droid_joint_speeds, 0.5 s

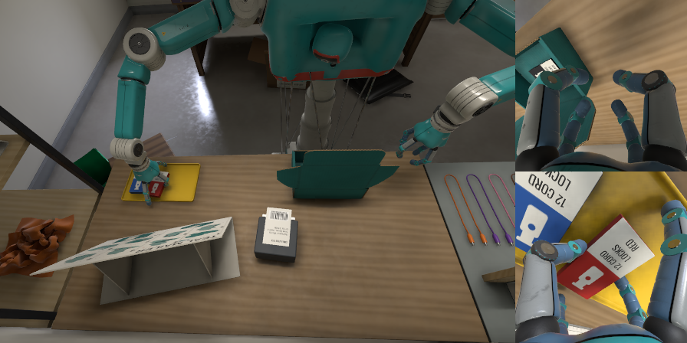R joints 43 79 -75 64 103 -57 -91, 392 -638 23, -1 0 -100, 17 99 0, 46, tips 0 -29 123, 79 0 120, 0 30 123, -80 0 120. L joints 60 57 -59 114 84 -81 -8, 407 185 172, 0 -21 -98, -26 94 -20, 40, tips 0 26 123, 27 0 123, 0 -27 123, -27 0 123. Torso joints 509. Base. Camera 839 -212 810, -52 -6 -85, 0 100 -7

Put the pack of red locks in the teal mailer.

[0.25, 0.39, -0.01, 0.59, -0.06, -0.22, 0.37, 0.75, 0.000, 0.000, 0.000, -0.002, 0.000, 0.001, 0.000, 0.000, 0.000, 0.008, 0.000, 0.004, 0.00, 0.00, 0.00, 0.00, 0.00, 0.00, 0.00, 0.68, 0.000, 0.000, 0.000, 0.000, 0.000, 0.000, 0.000, 0.000, 0.000, 0.000, 0.000, 0.000, 0.001, 0.000, 0.000, 0.000]
